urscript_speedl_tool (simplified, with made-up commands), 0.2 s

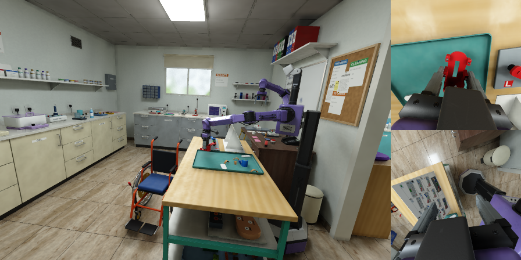R 700 62 1766, 0 100 0, 97 0 -24, 94. L 112 438 1333, 0 100 0, 40 0 92, 56. Base. Camera 523, 1 22 98, 100 -5 0

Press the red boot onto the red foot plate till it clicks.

right: speedl(in_tool([0.000, 0.000, 0.000, 0.00, 0.00, 0.00]), a=5)
right: rq_move(0)
left: speedl(in_tool([-0.008, 0.249, -0.041, 0.00, 0.00, -1.73]), a=5)
left: rq_move(130)
set_base([0.000, 0.000, 0.00])
